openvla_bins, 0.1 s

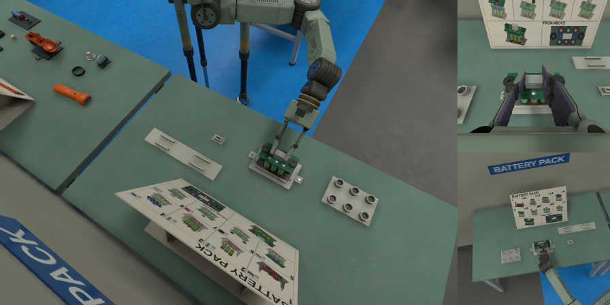R 157 -2 720, -44 88 20, -84 -48 26, 30. Base. Camera 757, -3 -44 -90

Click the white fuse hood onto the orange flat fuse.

128 128 127 127 128 128 85 128 128 128
